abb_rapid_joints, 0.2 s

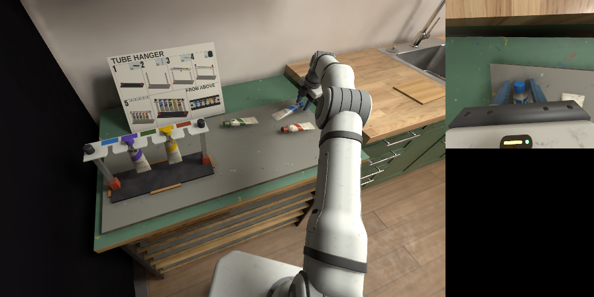R joints 0 61 44 2 63 -132, 840 5 43, 19 4 -98, -74 -65 -17, 41. Torso joints 455. Base. Head 14 49. Camera 0 169 623, 64 16 -75, 24 -97 0
MoveAbsJ [0.3,61.3,44.1,2.4,63.4,-131.9], vmax, fine, tool0;
g_MoveTo 41.0;
Set_torso [455.1];
Set_base [0.0,0.0,0.0];
Set_head [14.2,49.0];

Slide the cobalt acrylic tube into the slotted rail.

MoveAbsJ [0.2,61.4,44.1,2.3,63.2,-131.8], vmax, fine, tool0;
Set_base [-0.2,0.0,0.0];
